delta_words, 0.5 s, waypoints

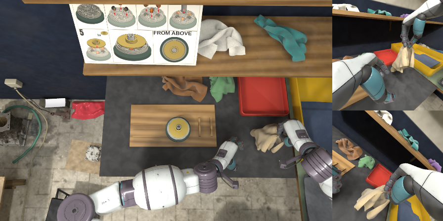R 477 957 150, 10 99 5, 0 -5 100, 0, tips 21 52 151, 30 70 154, 6 69 153. L 313 1043 69, 56 82 -10, -24 4 -97, 62, tips 22 -17 153, 30 -99 155, 6 -99 154. Base. Camera 1209, 0 97 26, 100 0 0

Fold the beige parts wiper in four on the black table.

R right 1 tipnear 1 cw 16 tipleft 5t503514494i499490496m500497498 L left 2 up 1 away 8 tipnear 3 ccw 11 tipright 6 close 1t500500500i500500500m500499500 B500500500
